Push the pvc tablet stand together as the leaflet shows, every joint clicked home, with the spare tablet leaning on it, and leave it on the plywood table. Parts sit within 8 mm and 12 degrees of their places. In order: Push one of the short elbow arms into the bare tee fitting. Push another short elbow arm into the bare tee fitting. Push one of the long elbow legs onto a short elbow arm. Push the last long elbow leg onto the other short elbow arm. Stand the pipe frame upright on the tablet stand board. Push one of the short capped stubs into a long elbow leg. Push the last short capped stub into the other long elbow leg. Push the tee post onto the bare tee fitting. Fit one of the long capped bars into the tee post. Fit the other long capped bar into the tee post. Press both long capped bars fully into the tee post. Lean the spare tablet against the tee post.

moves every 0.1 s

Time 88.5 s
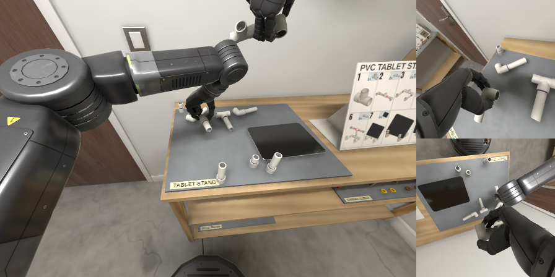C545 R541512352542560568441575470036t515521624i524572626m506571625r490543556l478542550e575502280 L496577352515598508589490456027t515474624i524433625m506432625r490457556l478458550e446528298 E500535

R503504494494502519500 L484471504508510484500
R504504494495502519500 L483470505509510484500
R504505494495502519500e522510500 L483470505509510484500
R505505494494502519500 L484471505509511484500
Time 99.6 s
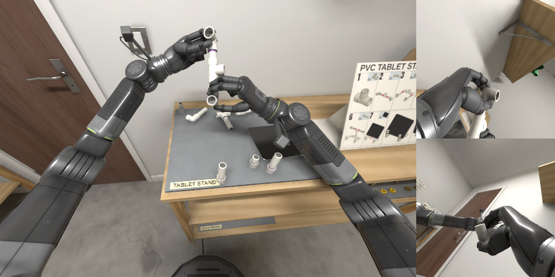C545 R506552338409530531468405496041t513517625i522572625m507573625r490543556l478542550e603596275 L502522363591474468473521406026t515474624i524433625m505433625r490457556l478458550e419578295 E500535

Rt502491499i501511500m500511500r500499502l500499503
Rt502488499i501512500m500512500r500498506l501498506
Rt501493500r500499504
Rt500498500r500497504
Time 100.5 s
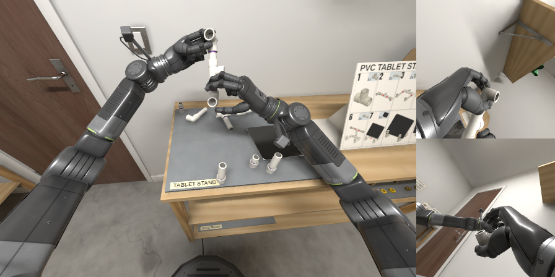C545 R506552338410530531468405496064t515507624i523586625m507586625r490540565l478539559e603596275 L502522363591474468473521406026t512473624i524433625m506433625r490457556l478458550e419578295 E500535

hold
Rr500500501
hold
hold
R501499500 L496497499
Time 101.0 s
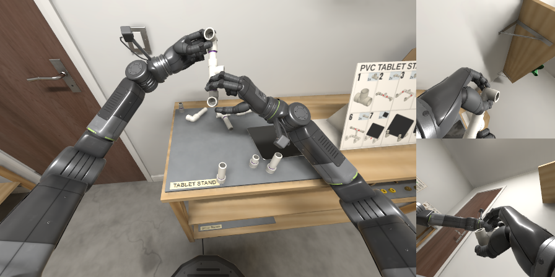C545 R506552338410530531468405496064t515507624i523586625m507586625r490540566l479539560e603596275 L502522363591474468473521406026t514474624i524433625m506433625r490457556l478458550e419578295 E500535

R504500501e497504500 L490494499t505478493m500508497
R508501502e496507498 L480490499
R512501502e499507496 L472487498
R517499499 L467485498
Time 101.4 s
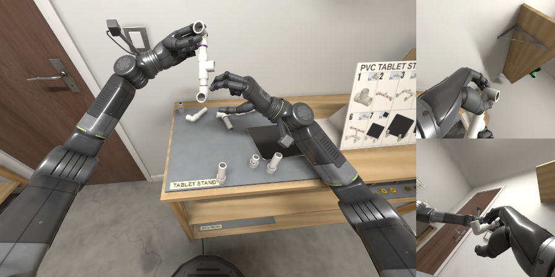C545 R509553339409530531468405496064t515507624i523586625m507586625r490540566l479539560e602598274 L496519363591474468473521406026t514474624i524432625m506433625r490457556l478458550e415576294 E500535

R522496496 L467485498
R526493495499502499500 L475487498
R529492496496504498500t500503500i500498500m500497500 L485491498
R532493500493508497500t500506500i500497500m500498500 L493495499
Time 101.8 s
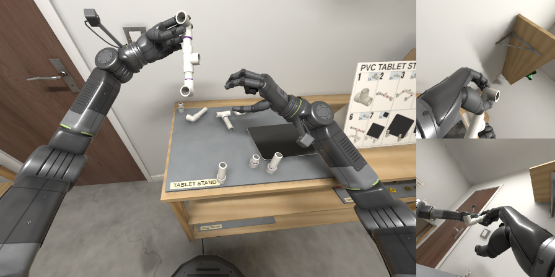C545 R519551338411531532466406499063t515508624i523585625m507586625r490540566l479539560e609596270 L486515363591474468473521406026t515474624i524432625m506433625r490457556l478458550e410573293 E500535

R533494504490511497500t501510500i500495500m499496500r500501498l500500498e533475480
R534495508488514496500t500500501i500499500m500499500r500501500l500499500
R534495509487515495500r500500501l500500501
R535496509487515494500t500496500r500500501l500500501
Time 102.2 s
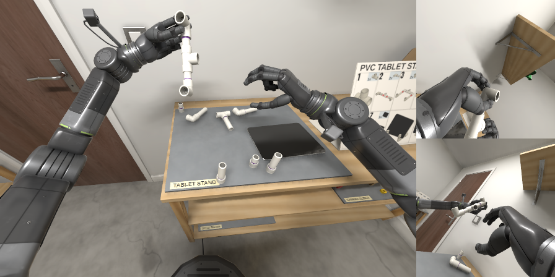C545 R534550342421544543463410523057t515511625i523583625m507583625r490540566l479539560e622584261 L485514363591474468473521406026t515474624i524432625m506433625r490457556l478458550e410573293 E500535

R534496509487515495500
R534496509487515495500
R534495510487515495500
R535495510486515495500
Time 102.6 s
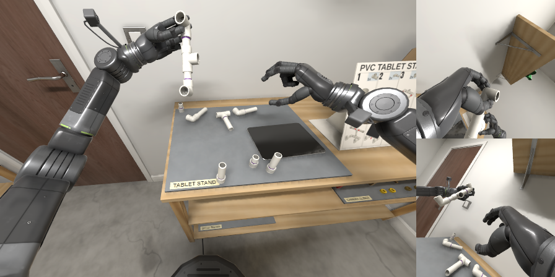C545 R549549346434557548464419546058t515510624i523583625m507583625r490541566l479539560e631568253 L485515363591474468473521406026t515474624i524432625m506433625r490457556l478458550e410573293 E500535

R535495510486516495500
R534496510487515495500
R533496511487515495500
R530498512486515495500
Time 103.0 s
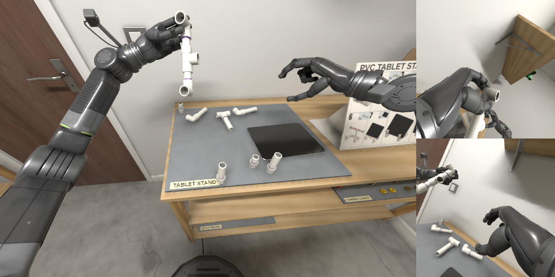C545 R563549351448570549470432567058t515510624i523583625m507583625r490541566l479539560e634557248 L485515363591474468473521406026t515474624i524432625m506433625r490457556l478458550e410573293 E500535

R523500513486516494500e498486506
R508507516486516494500
R494514520487516495500
R482520524487515495500
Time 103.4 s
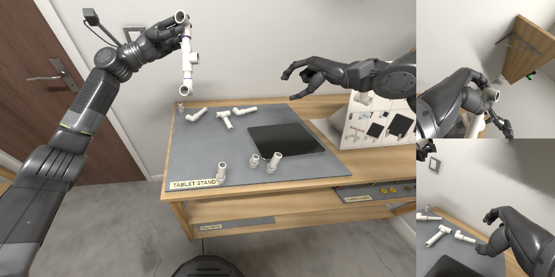C545 R566553358463582544482448583058t515510624i523583625m507583625r490541566l479539560e631552254 L485514363591474468473521406026t515474624i524432625m506433625r490457556l478458550e410573293 E500535

R476522525487515495500
R474523525487516494500
R473524525487516494500
R473524525487515494500
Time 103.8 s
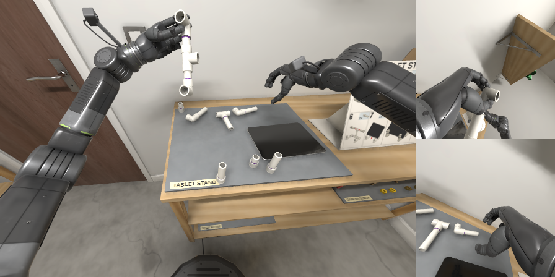C545 R558563368478591534498465594058t515510624i523583625m507583625r490541566l479539560e622550270 L485514363591474468473521406026t515474624i524432625m506433625r490457556l478458550e410573293 E500535

R474524525487515495500
R474524525487515495500e456491541
R475524526487515495500e452492539
R474525526487515494500e446492537
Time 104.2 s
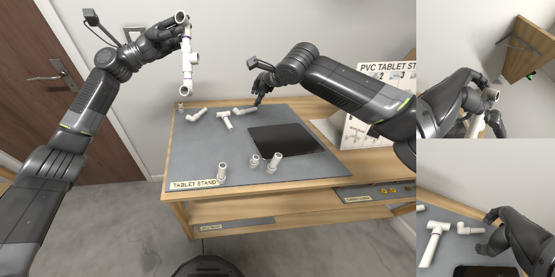C545 R549574378490598519516482597058t515510624i523583625m507583625r490541566l479539560e606547286 L485514363591474468473521406026t515474624i524432625m506433625r490457556l478458550e410573293 E500535

R475526525487515494500
R476523524488515495500
R479522522488514495500 L500499498
R484517517491510496500
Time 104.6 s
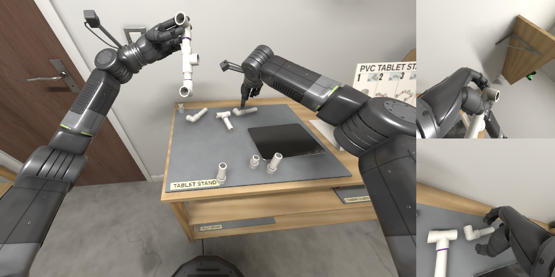C545 R541583387498600505533496594058t515510624i523583625m507583625r490541566l479539560e583546298 L485515363591474468473521406026t515474624i524432625m506433625r490457556l478458550e410574293 E500535

R489511510495506498500
R495505504498503499500
hold
hold
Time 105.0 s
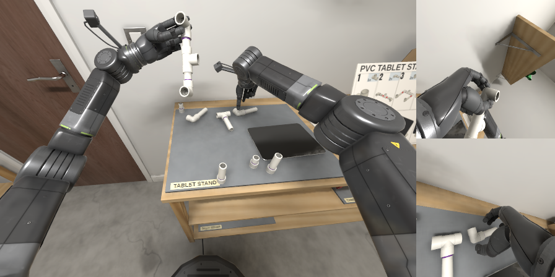C545 R538586390500600500538500592058t515510624i523583625m507583625r490541566l479539560e573547300 L485515363591474468473521406026t515474624i524432625m506433625r490457556l478458550e410574293 E500535

hold
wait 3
R501499498 L502498498
hold
hold
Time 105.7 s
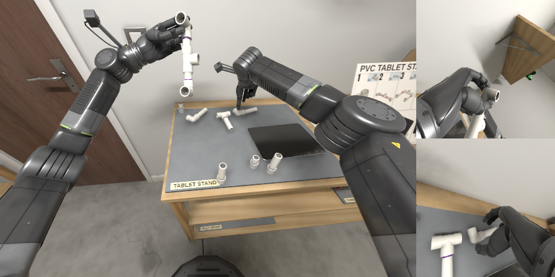C545 R538586390500600500538500592058t515510624i523583625m507583625r490541566l479539560e573547300 L485515363591474468473521406026t515474624i524432625m506433625r490457556l478458550e410574293 E500535

hold
R501504498
R501509498
R501516498
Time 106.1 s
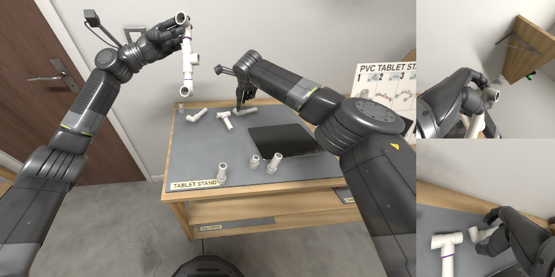C545 R538588389500600500538500592058t515510624i523583625m507583625r490541566l479539560e574548300 L485515363591474468473521406026t515474624i524432625m506433625r490457556l478458550e411574293 E500535

R501518498
R501519498
R500516498
R500512498
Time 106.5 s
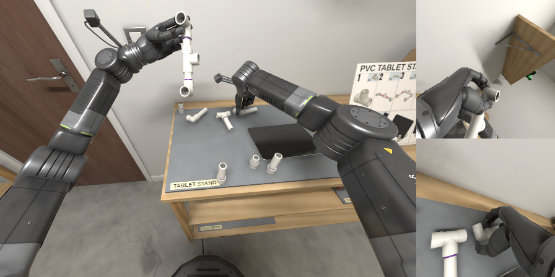C545 R538596389500600500538500592058t515510624i523583625m507583625r490541566l479539560e575552300 L485515363591474468473521406026t515474624i524432625m506433625r490457556l478458550e410574293 E500535

R500508499
hold
hold
hold
Rt500507500i500494500m500495500
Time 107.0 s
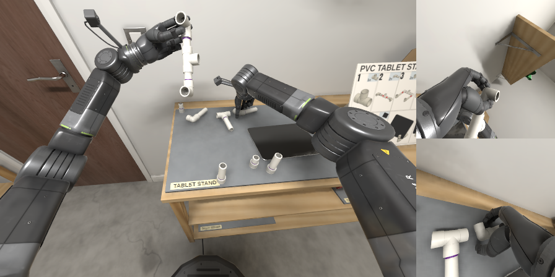C545 R539598389500600500538500592057t515510624i523583625m507583625r490541566l479539560e575553300 L485515363591474468473521406026t515474624i524432625m506433625r490457556l478458550e410574293 E500535

Rt500512500i500488500m500489500
Rt500512500i500488500m500488500
Rt500511500i500489500m500488500
Rt500504499i500499500m499499499
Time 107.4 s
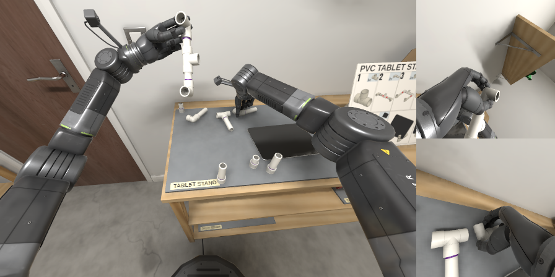C545 R538597389500600500538500592039t515518625i523571625m507573626r490541566l479539560e575553300 L485515363591474468473521406026t515474624i524432625m506433625r490457556l478458550e410574293 E500535

Rt501518496i499495499m499495497r500500497l500500498
Rt503531491i499489497m499489495l501500497
Rt503532490i499486496m499486495r500500497
Rt503532489i499482495m499482494r500500497l501501497
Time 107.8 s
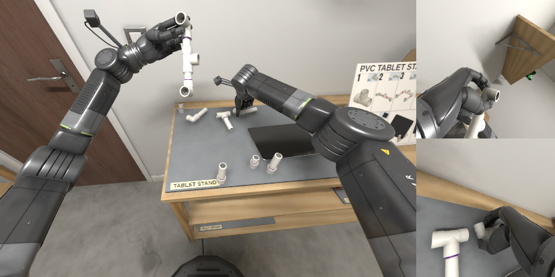C545 R538597389500600500538500593035t515522624i523572625m507574624r490541563l479539557e575553301 L485515363591474468473521406026t515474624i524432625m506433625r490457556l478458550e410574293 E500535

Rr500500497
R501498499t503532489m499483495r500500497l501500498
R501495498r500500497l500500498
R501489498
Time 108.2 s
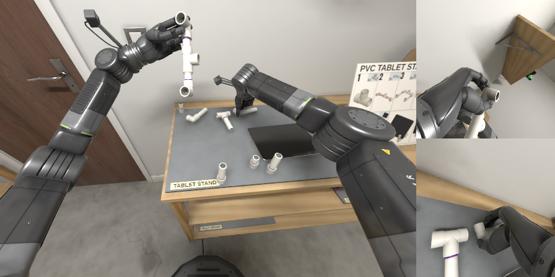C545 R539597389500600500538500592035t515522624i523572625m507573625r490540559l479540554e575553300 L485515363591474468473521406026t515474624i524432625m506433625r490457556l478458550e410574293 E500535

R500481499r500501497l500500498
R500476499
R500474498l500501498e495486501
R500479498e496487500
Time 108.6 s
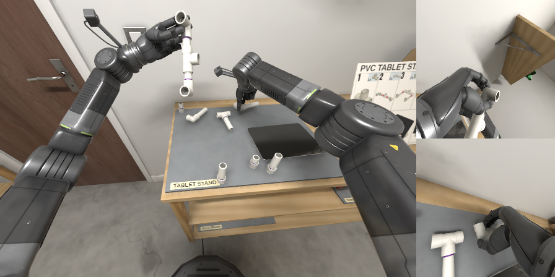C545 R538588389500600500538500593035t515522624i523572625m507573625r490541557l478540552e574549300 L485514363591474468473521406026t515474624i524432625m506433625r490457556l478458550e410573293 E500535

R501484499r499501499
R501490499
hold
hold
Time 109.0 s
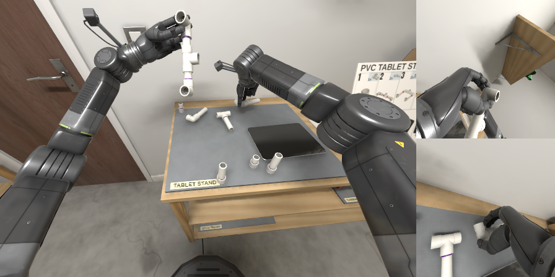C545 R539585389500600500538500593035t515522624i523572625m507573625r490542556l478541551e574546300 L485514363591474468473521406026t515474624i524432625m506433625r490457556l478458550e410573293 E500535

hold
R499497498500500498500 L499499499501498501500
R497495496500499495500 L497499500501496503500
R493490494500498489500 L494498501503492507500
R490487493500497485500 L491497501504489510500
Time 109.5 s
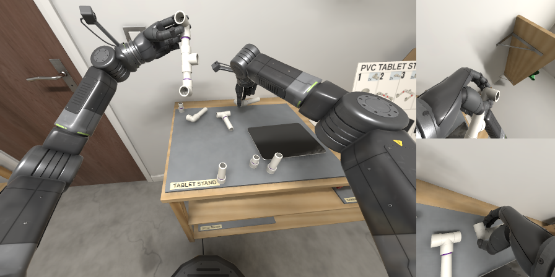C545 R538583388507600500537498593035t515522624i523572625m507573625r490542556l478541551e572545300 L484515363594479472477522405026t515474624i524432625m506433625r490457556l478458550e408572292 E500535

R488484492500497482500 L490497502505487512500
R489485491500496480500 L490497503505486512500
R489485491500496479500 L491497503505485513500
R489486491500496480500 L490498503505485513500
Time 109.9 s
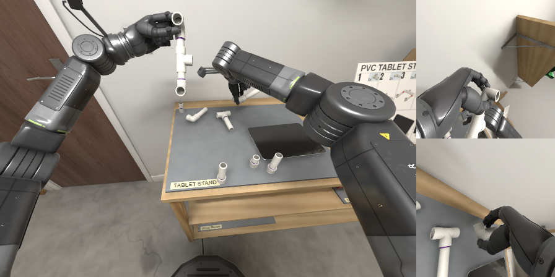C545 R534578385533594501530489595035t515522624i523572625m507573625r490542556l478541551e563540301 L481515366599497490491526404026t515474624i524432625m506433625r490457556l478458550e400565288 E500535

R489485490500496480500 L490497503505486513500e480473488
R489485490500496480500 L491498503505486513500
R489486491500497480500 L492497502505485513500
R489485491500497480500 L492497503505485513500
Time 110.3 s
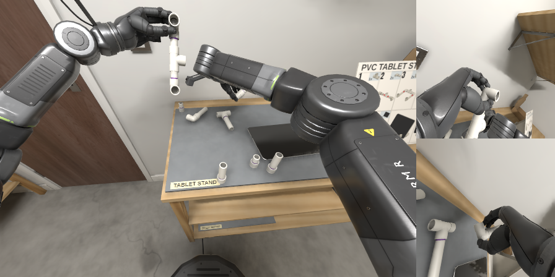C545 R531572382555584503522482596035t515522624i523572625m507572625r490542556l478541551e554537300 L477515368599512507503531405026t515474624i524432625m506433625r490457556l478458550e392554283 E500535

R489485490500496480500e478502499 L492497503506485513500
R490486490500496480500e482508500 L492498503505485514500
R490488491500496480500e484512500 L493498502505485514500
R490488491500496480500e485512500 L493498503505486513500
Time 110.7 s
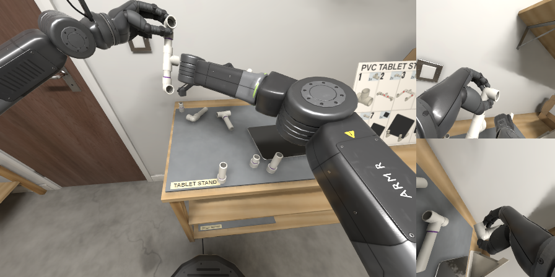C545 R527565379578563507510477597035t515522624i523572625m507572625r490542556l478541551e547539300 L473515371590530531517541410026t515474624i524432625m506433625r490457556l478458550e388541277 E500535

R490487491500496479500e485513500 L493498503505486513500
R491487490500496479500e488512500 L493499503505485513500
R491487490500496480500e490510500 L493498503506485513500
R491487490500496480500e492509500 L493498503506485513500
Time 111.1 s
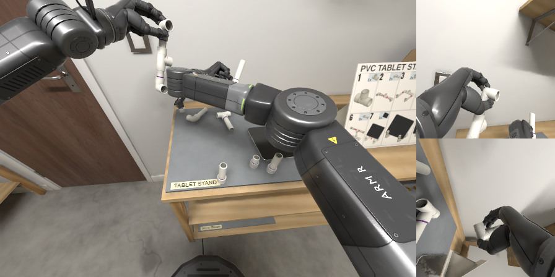C545 R523561377590542511499476597035t515522624i523572625m507572625r490542556l478541551e543543300 L469516373578540548526550417026t515474624i523432625m506433625r490457556l478458550e388539276 E500535

R491487491500496480500e493510500 L494498504506485513500
R492487491500497480500e495511500 L494498504505485513500
R492487490500497480500e498512500 L495499503505486513500
R492487490500496480500e499514502 L496500502505486513500
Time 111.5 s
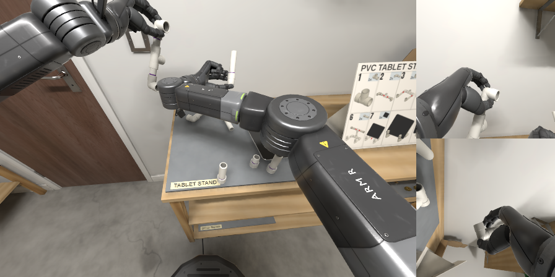C545 R519554373598512516487479597035t515522624i523572625m507572625r490542556l478541551e542547301 L465516376556549567532562429026t516474624i523432625m506433625r490457556l478458550e390537278 E500535

R492487491500496480500e502513501 L501500500504489510500
R493487491500496479500e503512502 L505501498503492508500
R493487490500496479500e505511502 L508501496502495504500i499512496m500507498
R493487490501496479500e507512502 L508501495
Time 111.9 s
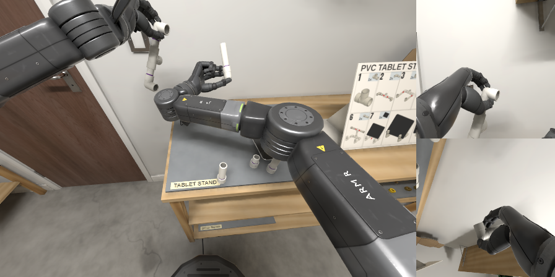C545 R515548370596485522476485596035t515522624i523572625m507572625r490542556l478541551e544552301 L465517376541551576533569436026t516474624i524432625m506433625r490457556l478458550e393536280 E500535

R493487490501497480500e509512501 L506500496
R493487491500497480500e508512502 L503499498
R493487491500496480500e512512502 Lt502477493m500508498
R494487491500496480500e514510501
